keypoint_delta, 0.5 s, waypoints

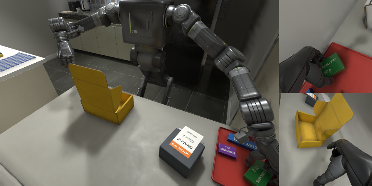R -358 357 684, 0 100 0, 40 0 -92, 71, tips 15 -12 123, 15 106 124, 7 44 74, -10 40 66, -22 39 60. L 386 515 212, 0 100 0, -57 0 82, 32, tips 15 -15 124, 15 -80 125, 6 -44 72, -10 -40 63, -21 -39 57. Base. Camera 537, -2 62 79, 100 3 0

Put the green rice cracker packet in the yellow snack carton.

R500500500502500496498500504t500501500i500500500m500500500r500500500l500500500 L477412517506500479486499503t500487499i501512499m500500495r500500495l500500496 B500500500
